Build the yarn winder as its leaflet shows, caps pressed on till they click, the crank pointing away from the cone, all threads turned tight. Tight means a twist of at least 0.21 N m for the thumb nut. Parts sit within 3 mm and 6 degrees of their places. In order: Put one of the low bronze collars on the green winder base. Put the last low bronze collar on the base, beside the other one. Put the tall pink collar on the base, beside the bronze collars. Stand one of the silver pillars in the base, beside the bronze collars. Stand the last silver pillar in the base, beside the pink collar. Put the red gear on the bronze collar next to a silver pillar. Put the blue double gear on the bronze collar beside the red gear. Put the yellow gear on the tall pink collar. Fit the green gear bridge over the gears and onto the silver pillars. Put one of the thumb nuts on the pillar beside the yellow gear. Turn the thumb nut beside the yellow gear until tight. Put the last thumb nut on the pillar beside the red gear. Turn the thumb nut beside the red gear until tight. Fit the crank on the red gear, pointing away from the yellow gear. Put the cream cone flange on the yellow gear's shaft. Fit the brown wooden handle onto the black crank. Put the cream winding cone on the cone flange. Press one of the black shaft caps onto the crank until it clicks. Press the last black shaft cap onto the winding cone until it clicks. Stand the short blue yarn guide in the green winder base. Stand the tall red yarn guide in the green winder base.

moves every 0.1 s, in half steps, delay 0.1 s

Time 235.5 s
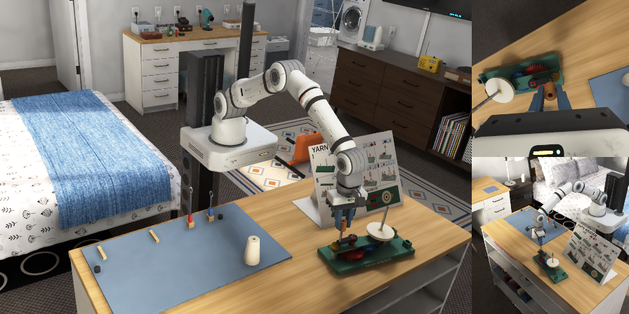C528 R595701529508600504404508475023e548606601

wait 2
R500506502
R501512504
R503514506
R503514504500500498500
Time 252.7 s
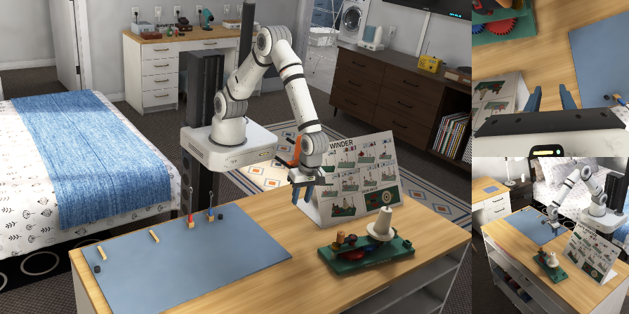C528 R565703564496599511408500461036e536583618

R424524518503460504500
R426524516504460501500
R426522516503460504500
R424522516503460504500
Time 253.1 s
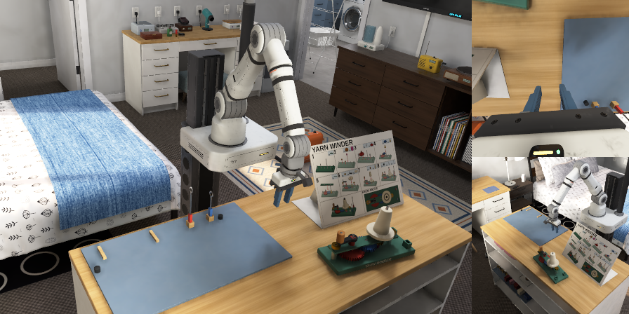C528 R550708567492599511423501437036e531582618

R424524516503460504500
R424524518503458504500
R426524518503460504500
R426522516501460504500
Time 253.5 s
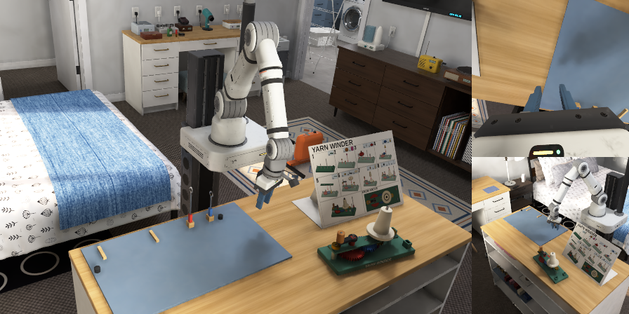C528 R535713571487599510444501417036e526581617

R425524514501460504500
R423524514501460504500
R422524517501460504500
R418524517501462504500
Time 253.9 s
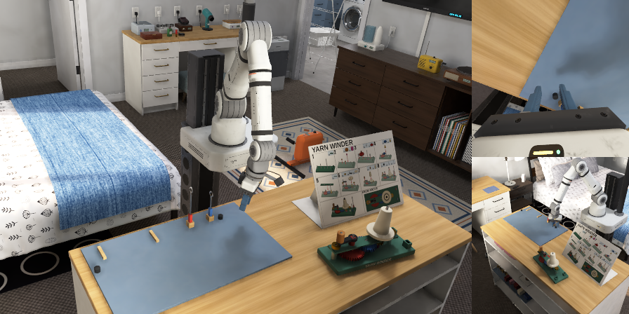C528 R519718574482598506469501405036e520580616

R414526518501468504500
R422526517501478504500
R441520514
R467510509500496502500
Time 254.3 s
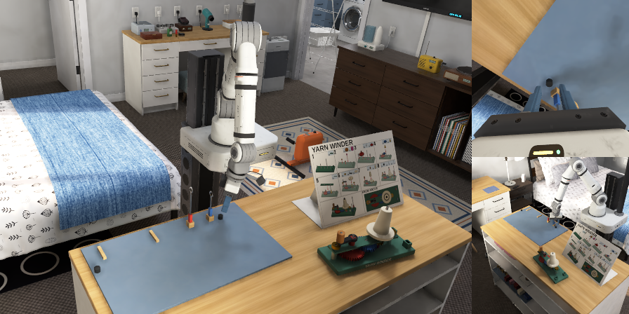C528 R503723577480598503489501401036e513581614

R486504504
hold
hold
hold
